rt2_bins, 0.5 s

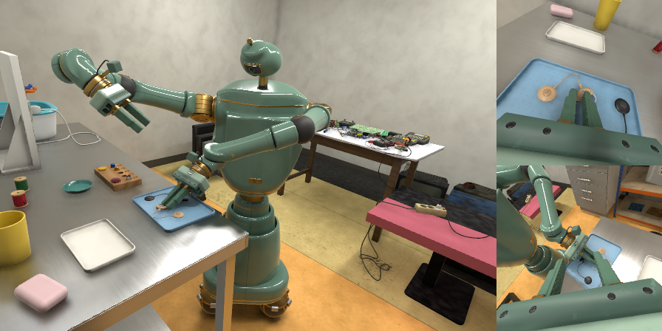R 519 -345 244, -4 75 -66, 100 0 -6, 50. L 547 -271 19, 63 -57 -53, -65 -76 3, 12. Camera 1275 -68 445, -93 3 -37, 0 100 7

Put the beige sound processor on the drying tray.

0 128 128 128 128 128 128 139 125 131 133 128 128 130 193
